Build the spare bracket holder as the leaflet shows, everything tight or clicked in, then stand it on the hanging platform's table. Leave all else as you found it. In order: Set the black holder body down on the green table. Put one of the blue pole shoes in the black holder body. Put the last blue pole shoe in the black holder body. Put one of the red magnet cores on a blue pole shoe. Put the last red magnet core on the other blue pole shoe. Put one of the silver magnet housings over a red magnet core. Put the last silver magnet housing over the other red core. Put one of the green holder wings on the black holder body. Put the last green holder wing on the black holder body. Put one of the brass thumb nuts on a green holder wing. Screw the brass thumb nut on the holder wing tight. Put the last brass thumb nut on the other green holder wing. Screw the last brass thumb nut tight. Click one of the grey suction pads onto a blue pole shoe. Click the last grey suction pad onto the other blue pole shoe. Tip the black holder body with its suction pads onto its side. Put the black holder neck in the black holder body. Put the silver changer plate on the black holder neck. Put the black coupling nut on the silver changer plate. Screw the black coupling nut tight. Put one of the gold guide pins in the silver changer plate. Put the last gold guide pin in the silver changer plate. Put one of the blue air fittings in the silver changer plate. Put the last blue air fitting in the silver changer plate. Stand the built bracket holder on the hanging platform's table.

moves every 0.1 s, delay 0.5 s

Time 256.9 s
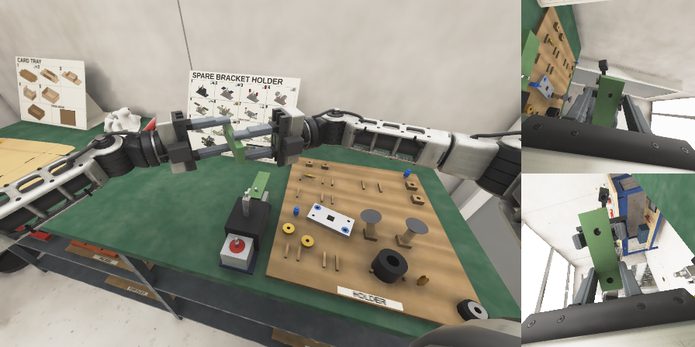C540 R487552330406500465500600500036e597547307 L484552344593500538500400501035e397557261 E480540

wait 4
R500500500500500500516
hold
hold
hold
R506500502
R517500505
R529500510
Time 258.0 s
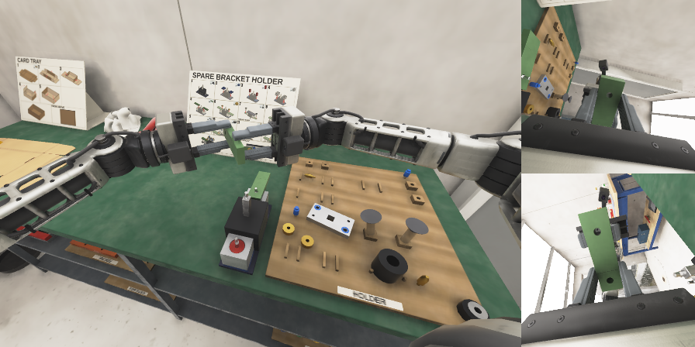C540 R487552330406500465500600500052e597547307 L484552344593500538500400501035e397557261 E480540

R540501515501500500500
R536504512508499494500 L501503495500500505500e494488500
R519507505520497485500 L503509486500501515500
R506509499528495480500 L503514478500502524500
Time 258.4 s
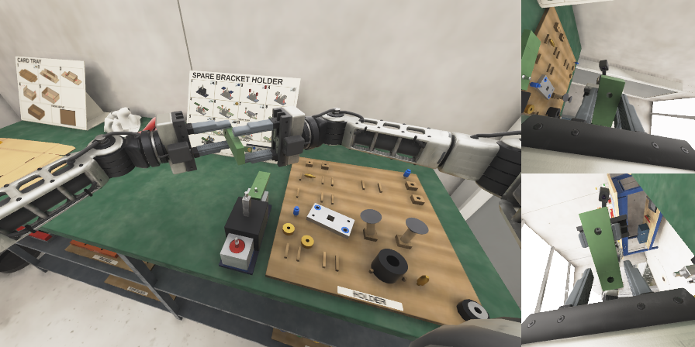C540 R489552331406500465500600500052e599546306 L484552344593500538500400501035e397557261 E480540

R503511498530494478500 L503519472500503530500
R504511499529492477500 L503521469499504533500
R505510500528489477500e492481510 L502521468499505534500
R506510500527487477500 L501521468498507534500
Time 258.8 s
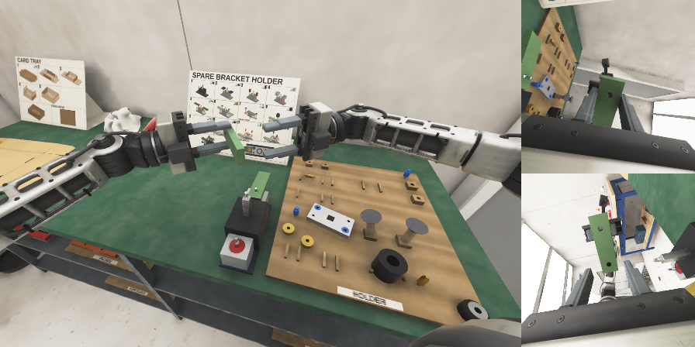C540 R503553336407510465507599509052e603542302 L485553342593506537506400501035e394551260 E480540

R507509500525485476500 L500520468497509534500
R508509500523484475500 L499519468496510533500
R508508500522482475500 L498518467495510533500e542450507
R508507501519480474500 L498517467494511533500e547458509
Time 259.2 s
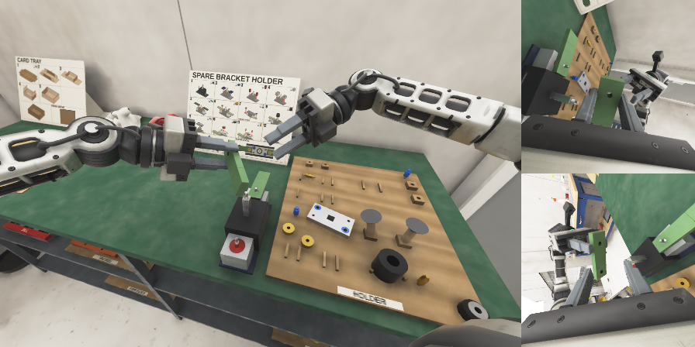C540 R506558336425559471535574557052e601534305 L486563328579552532555417499035e392522260 E480540

R509506501517480473500 L498516467493512532500e549470510
R508510501514482476500 L498518469492512529500e548482511
R506516500510486481500 L499521473492510524500e544493513
R504522500505491487500 L500522482494507516500e533501512
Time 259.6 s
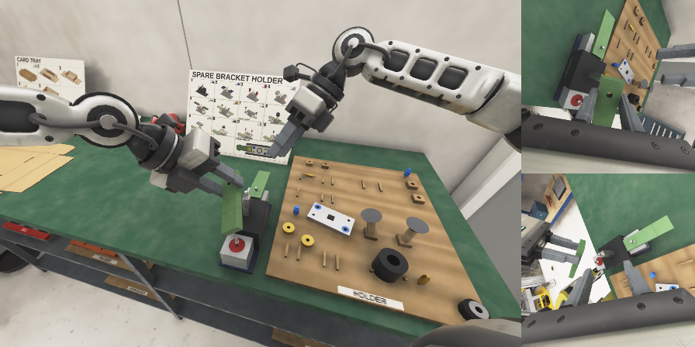C540 R508561336454587482538538584052e594527311 L486571315551583520586449493035e407497263 E480540

R502524500502496494500 L500521492497503507500
R500518500 L500515498
R500508500
hold
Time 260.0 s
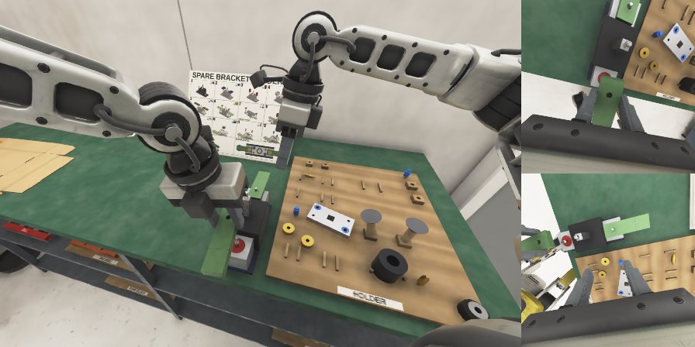C540 R512567336495600499517502598052e583522317 L485581300506600503597495478035e428488268 E480540

L500500500
L500500500
L501501504
L503503511
